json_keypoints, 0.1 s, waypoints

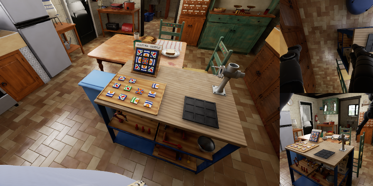R 674 -650 358, 0 0 -100, 0 100 0, 152, tips 0 -92 177, 15 90 178, -15 90 178. Base. Camera 126 28 646, 62 33 -71, 46 -89 -1
{"arm": {"points": [674.7, -650.0, 478.3, 674.4, -736.1, 358.2, 674.3, -563.8, 358.3], "thumb": [0.0, -91.8, 176.7], "index": [15.2, 90.1, 178.2], "middle": [-15.2, 90.1, 178.2]}, "base": [0.0, 0.0, 0.000]}

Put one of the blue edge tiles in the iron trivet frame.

{"arm": {"points": [673.8, -652.1, 477.4, 673.6, -738.1, 357.3, 673.7, -565.8, 357.5], "thumb": [0.0, -91.7, 176.7]}, "base": [26.3, 47.2, 0.048]}
